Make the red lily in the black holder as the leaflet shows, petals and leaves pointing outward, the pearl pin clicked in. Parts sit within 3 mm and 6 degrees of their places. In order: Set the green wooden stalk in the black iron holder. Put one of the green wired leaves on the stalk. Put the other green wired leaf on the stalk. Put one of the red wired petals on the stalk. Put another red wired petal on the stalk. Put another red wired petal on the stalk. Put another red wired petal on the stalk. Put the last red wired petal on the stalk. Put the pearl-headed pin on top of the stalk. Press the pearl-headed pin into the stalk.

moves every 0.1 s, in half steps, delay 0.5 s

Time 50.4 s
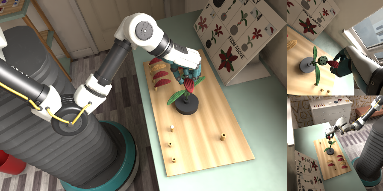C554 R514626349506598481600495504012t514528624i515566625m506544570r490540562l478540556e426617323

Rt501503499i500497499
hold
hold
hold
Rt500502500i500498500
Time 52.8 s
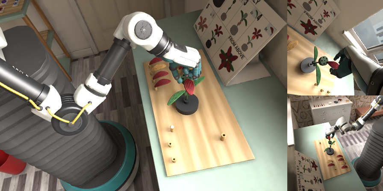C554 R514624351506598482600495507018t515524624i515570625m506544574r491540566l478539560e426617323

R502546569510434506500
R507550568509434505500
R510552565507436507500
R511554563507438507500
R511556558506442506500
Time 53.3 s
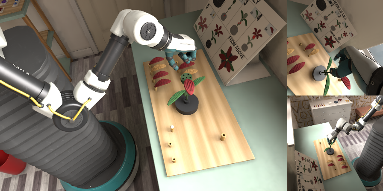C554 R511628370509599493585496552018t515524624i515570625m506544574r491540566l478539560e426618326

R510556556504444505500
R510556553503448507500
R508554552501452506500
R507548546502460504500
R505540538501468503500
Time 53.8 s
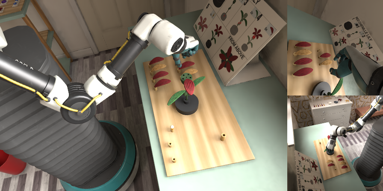C554 R514641386504600503544496589018t515524624i515570625m506544574r491540566l478539560e432615330

R502530527500476500500
R500522519500482500500
R499516513500490500500
R499510509500494500500
hold
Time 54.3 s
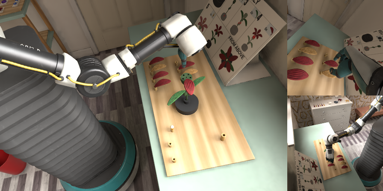C554 R516656399497600505504495600018t515524624i515570625m506544574r491540566l478539560e443606346

R497498501
hold
hold
hold
hold
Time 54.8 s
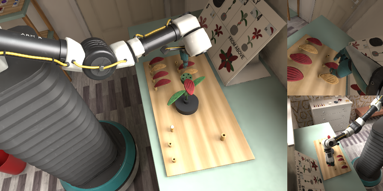C554 R517662403496600504492495600018t515524624i515570625m506544574r491540566l478539560e450597354

R497508501497498498500
R496518500496496495500
R496520500
R497516498
R497508501
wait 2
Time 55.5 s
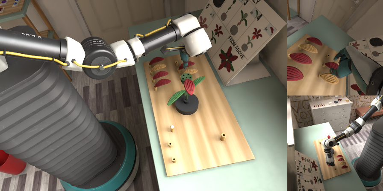C554 R517662403496600503492496600018t515524624i515570625m506544574r491540566l478539560e450596355

R497494501
hold
Rt501505500i500495500
hold
Rt500504500
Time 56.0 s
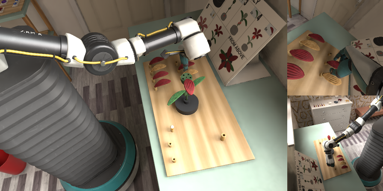C554 R517667403498600502491497600018t515524624i515570625m506544574r491540566l478539560e451595356

Ri500497499l501500499
Rm500500498r499500498l501501498
Rt500503499i500497499
Rm500500498r500500498l500501498
Rm500500498
Rr500500499
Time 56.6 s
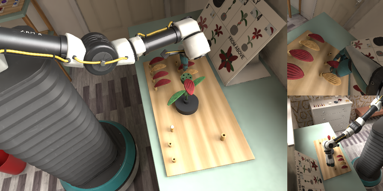C554 R517667403498600502491497600012t515528624i515566626m506544574r491540566l478539560e451594356

R497494501
R497482501
R497470501
R496464500
R496468500
R496478500
hold
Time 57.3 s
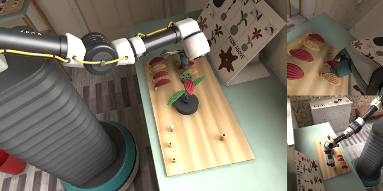C554 R517666403498600502491497600012t515528624i515565625m506544570r490540563l479540557e451594356

hold
hold
hold
R502480489
R506464475498504499500
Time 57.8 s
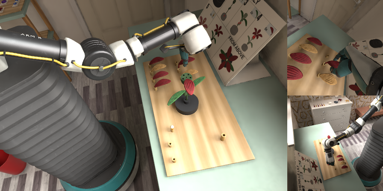C554 R517660403498600502491497600012t515528624i515565625m506544570r490540563l479540557e449598354

R514446459499508497500
R516436447501510498500
R520424433501514498500
R522418427501516498500
R519414423499520497500
R513416421499524497500
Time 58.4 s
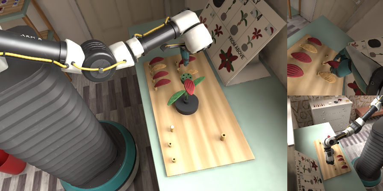C554 R518657401498600502491498600012t515528624i515565625m506544570r490540563l479540557e449598352

R504420418499526497500
R499424415499526497500
R493436420499524497500
R490450425498522499500
R488466436498518499500
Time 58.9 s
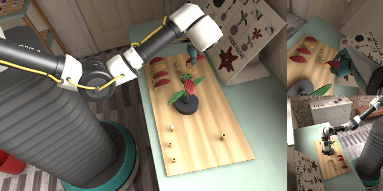C554 R524639384501600503504497600012t515528624i515565625m506544570r490540563l479540557e450601336

R488478448498514499500
R488492462
R490500478499504502500
R494502491
hold
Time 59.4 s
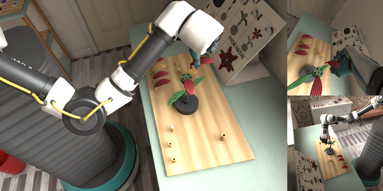C554 R524622363504600501526498597012t515528624i515565625m506544570r490540563l479540557e448598311

hold
hold
hold
hold
R500502500501500498500
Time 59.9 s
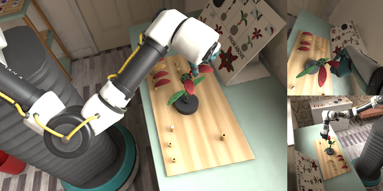C554 R522620354504600500533499594012t515528624i515565625m506544570r490540563l479540557e445594298

R500508500
R497510501
R498506503
R499508502
R499512502
R497514501
R497512501
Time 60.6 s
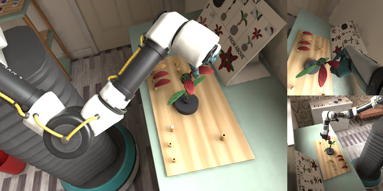C554 R522622354504600500533498594012t515528624i515565625m506544570r490540563l479540557e445594298

R497508501
R497506501
hold
hold
hold
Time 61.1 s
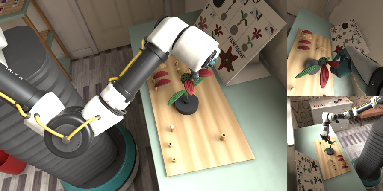C554 R522625355504600500533498594012t515528624i515565625m506544570r490540563l479540557e444596299

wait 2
Rt500501500i500499500
Rt500499500i500499500
Rt500498500i500502500
Rt500497500i500503500
hold
Ri500502500m500500501r500500501l500500501
Rm500500502r500500502
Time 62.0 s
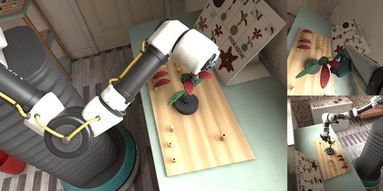C554 R522627354504600500533498594012t515528624i515565625m506544570r490540563l479540557e444597299

Rm500500502r500500502l500500502
Ri499501500m500500502r500500502
Rt500499500m500500502
Ri500501500l500499501
R498494503498502499500
R498482503498504499500
R496470507500510500500l501500500
